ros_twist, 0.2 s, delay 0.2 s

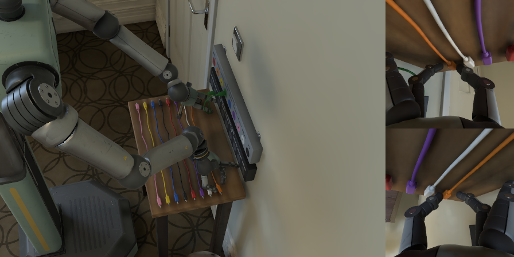R 593 -207 18, 35 -46 -82, 80 61 0, 26, tips 0 -23 145, 23 101 131, 0 21 146, -23 102 129. L 592 214 18, 35 46 -81, -80 60 0, 25, tips 0 22 145, 23 -102 129, 0 -20 147, -23 -102 130. Base. Camera 241 -971 1551, 17 55 -82, 97 -24 4

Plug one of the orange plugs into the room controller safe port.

right_twist: {linear: {x: 0.000, y: 0.000, z: 0.000}, angular: {x: 0.00, y: 0.00, z: 0.00}}
right_gripper: {position: 0.018}
right_thumb: {thumb_x: 0.000, thumb_y: 0.025, thumb_z: -0.001}
right_index: {index_x: 0.000, index_y: -0.005, index_z: 0.005}
right_middle: {middle_x: 0.000, middle_y: -0.018, middle_z: 0.005}
right_ring: {ring_x: 0.000, ring_y: 0.000, ring_z: 0.000}
left_twist: {linear: {x: 0.001, y: -0.002, z: 0.000}, angular: {x: 0.00, y: 0.00, z: 0.00}}
left_gripper: {position: 0.018}
left_thumb: {thumb_x: 0.000, thumb_y: -0.023, thumb_z: 0.002}
left_index: {index_x: 0.000, index_y: 0.000, index_z: 0.000}
left_middle: {middle_x: 0.000, middle_y: 0.016, middle_z: 0.000}
left_ring: {ring_x: 0.000, ring_y: -0.001, ring_z: -0.006}
cmd_vel: {linear: {x: 0.000, y: 0.000}, angular: {z: 0.00}}
